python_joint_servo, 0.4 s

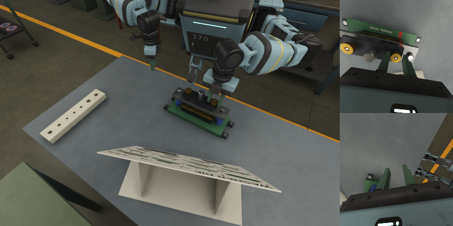R joints 151 43 -112 116 -69 81 137, 446 -190 132, 0 0 -100, -94 -33 0, 33. L joints 128 27 -85 81 -84 99 -135, 575 144 144, 1 0 -100, 18 98 0, 33. Torso joints 377. Base. Camera 1053 163 650, -56 -25 -79, -39 92 -2
right.servo_j([2.637, 0.750, -1.956, 2.018, -1.206, 1.414, 2.392])
right.gripper.move(0.033)
left.servo_j([2.235, 0.466, -1.491, 1.412, -1.461, 1.735, -2.362])
left.gripper.move(0.033)
torso.move(0.377)
base.move(0.000, 0.000, 0.000)

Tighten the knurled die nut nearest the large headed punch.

left.servo_j([2.266, 0.455, -1.479, 1.388, -1.440, 1.768, -2.265])
